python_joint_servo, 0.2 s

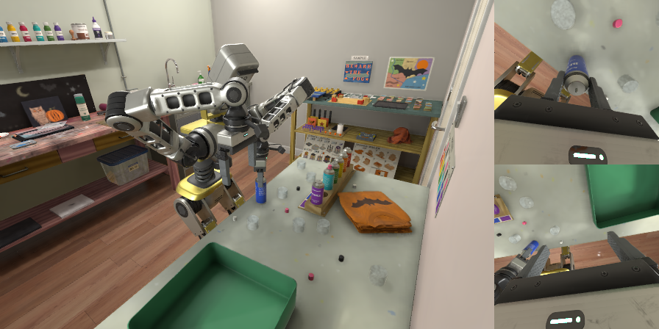R joints -10 134 33 101 -44 96 -150, 357 -298 312, 0 0 -100, 0 -100 0, 110. L joints 124 7 -106 123 -65 64 133, 251 -18 103, 0 0 -100, 47 -88 0, 44. Torso joints 316. Base. Camera 718 -777 632, -51 73 -45, 83 56 -4
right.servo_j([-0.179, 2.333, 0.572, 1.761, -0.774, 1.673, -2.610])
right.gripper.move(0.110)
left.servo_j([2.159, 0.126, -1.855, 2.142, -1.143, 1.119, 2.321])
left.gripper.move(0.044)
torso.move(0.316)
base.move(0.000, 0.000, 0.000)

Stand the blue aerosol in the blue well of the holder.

left.servo_j([2.171, 0.162, -1.840, 2.130, -1.115, 1.152, 2.286])
left.gripper.move(0.028)
